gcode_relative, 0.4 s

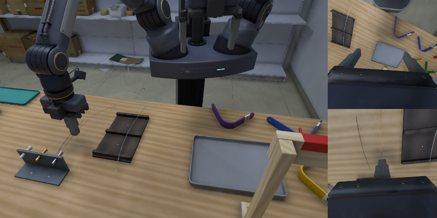R 468 -469 60, 4 -1 -100, 32 95 0, 0. L 438 -81 285, 0 0 -100, 0 100 0, 110. Base. Camera 932 -221 483, -78 4 -62, 8 100 -4

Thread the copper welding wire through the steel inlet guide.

T1 G91 G1 X10.2 Y-2.9 Z-1.2 A0.0 B0.0 C-0.3 S0.0
